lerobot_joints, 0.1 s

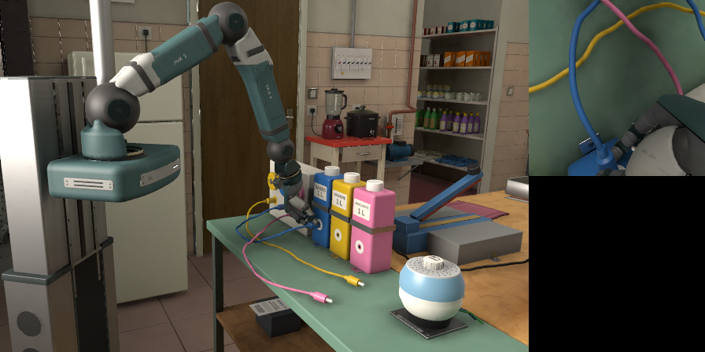R joints -43 49 111 -3 -107, 472 335 70, 75 -9 -66, -50 58 -64, 4, tips 16 35 124, 15 63 125, 7 45 63. Torso joints 787. Base. Camera 606 -914 488, -21 95 -22, 98 22 1
{"j1.pos": -43.1, "j2.pos": 48.8, "j3.pos": 110.8, "j4.pos": -3.5, "j5.pos": -107.0, "grip.pos": 4, "thumb_x.pos": 15.7, "thumb_y.pos": 34.9, "thumb_z.pos": 124.2, "index_x.pos": 15.2, "index_y.pos": 63.0, "index_z.pos": 125.3, "middle_x.pos": 6.6, "middle_y.pos": 44.8, "middle_z.pos": 63.1, "t1.pos": 786.7, "forward.pos": 0.0, "left.pos": 0.0, "turn_left.pos": 0.0}

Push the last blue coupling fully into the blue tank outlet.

{"j1.pos": -43.1, "j2.pos": 48.6, "j3.pos": 110.7, "j4.pos": -3.3, "j5.pos": -107.0, "grip.pos": 7, "thumb_x.pos": 15.8, "thumb_y.pos": 31.9, "thumb_z.pos": 124.2, "index_x.pos": 15.2, "index_y.pos": 66.1, "index_z.pos": 125.3, "middle_x.pos": 6.5, "middle_y.pos": 44.9, "middle_z.pos": 63.1, "t1.pos": 786.8, "forward.pos": -0.1, "left.pos": 0.0, "turn_left.pos": 0.0}
